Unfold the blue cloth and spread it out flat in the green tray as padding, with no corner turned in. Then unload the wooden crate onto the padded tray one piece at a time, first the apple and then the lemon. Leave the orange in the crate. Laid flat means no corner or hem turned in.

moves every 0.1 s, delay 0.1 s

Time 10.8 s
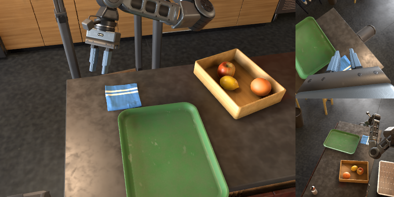C546 R459646418485583446403497524030e542629489

R510545503498488499500e492523530
R509539502498490498500e493518525
R507532502498492498500e494514520
R505522502499494499500
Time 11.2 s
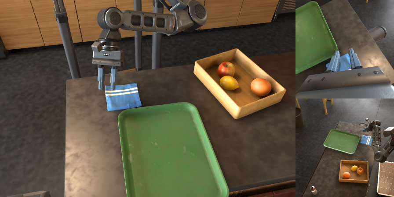C546 R462662419494582443400499509030e540636499

R503513502499496500500
R501505501
hold
hold
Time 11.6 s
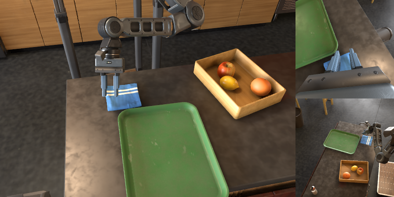C546 R464669419498581441400500503030e539639503

R499498501
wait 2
R499497501
R498497502
hold
R499498501
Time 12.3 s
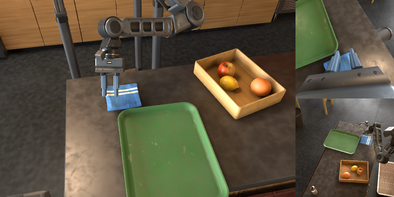C546 R464669419498581441400500503030e538639502

hold
hold
Re503496495
Re510486487
Re514478481
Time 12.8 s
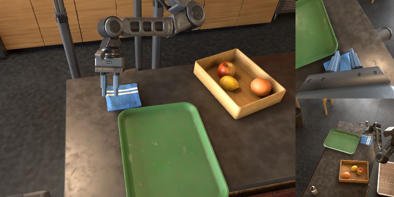C546 R464669419498581441400500503030e540636500

Re515473479
Re513475481
hold
hold
